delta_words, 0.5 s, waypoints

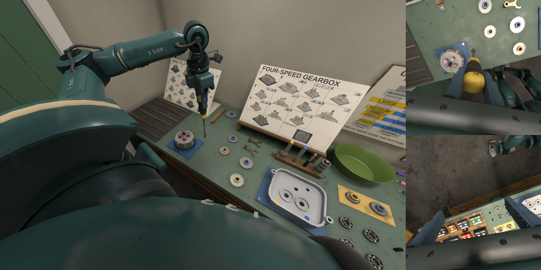R 438 137 -279, 0 100 0, -72 0 69, 110. L -3 285 446, 8 100 4, 46 0 -89, 31. Base. Head 44 46. Camera 584, 0 72 69, 100 0 0

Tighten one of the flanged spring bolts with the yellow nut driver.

R right 0 L left 11 up 6 away 7 tipnear 1 ccw 36 tipleft 1 close 10 B500500500
